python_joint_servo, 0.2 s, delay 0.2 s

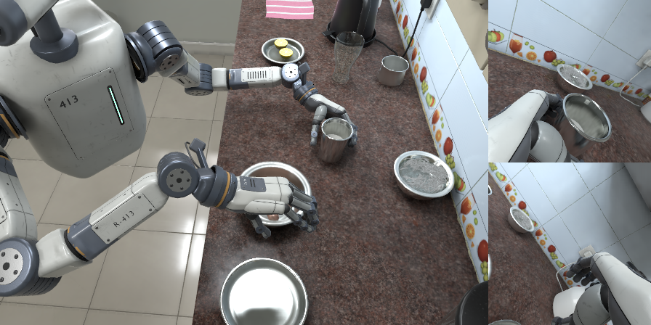R joints 76 12 -70 97 41 -58 21, 500 148 218, 45 18 -88, 43 82 38, 65, tips 15 7 124, 21 86 125, 4 87 126, -13 88 122, -26 84 111. L joints -24 28 55 89 95 -54 9, 352 489 59, 69 -59 -43, -64 -77 1, 89, tips 15 5 125, 21 -99 125, 4 -99 126, -12 -100 122, -27 -97 106. Torso joints 644. Camera 696 -119 804, -47 40 -79, 65 76 0
right.servo_j([1.326, 0.206, -1.218, 1.697, 0.711, -1.006, 0.373])
right.gripper.move(0.065)
right.move_thumb(0.015, 0.007, 0.124)
right.move_index(0.021, 0.086, 0.125)
right.move_middle(0.004, 0.087, 0.126)
right.move_ring(-0.013, 0.088, 0.122)
right.move_little(-0.026, 0.084, 0.111)
left.servo_j([-0.411, 0.494, 0.960, 1.548, 1.652, -0.942, 0.160])
left.gripper.move(0.089)
left.move_thumb(0.015, 0.005, 0.125)
left.move_index(0.021, -0.099, 0.125)
left.move_middle(0.004, -0.099, 0.126)
left.move_ring(-0.012, -0.100, 0.122)
left.move_little(-0.027, -0.097, 0.106)
torso.move(0.644)

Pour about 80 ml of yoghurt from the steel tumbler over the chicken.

right.move_middle(0.004, 0.087, 0.125)
right.move_little(-0.027, 0.087, 0.110)
left.servo_j([-0.412, 0.494, 0.961, 1.547, 1.652, -0.943, 0.160])
left.gripper.move(0.062)
left.move_thumb(0.015, -0.010, 0.125)
left.move_index(0.021, -0.081, 0.125)
left.move_middle(0.004, -0.082, 0.126)
left.move_ring(-0.012, -0.082, 0.122)
left.move_little(-0.027, -0.076, 0.110)
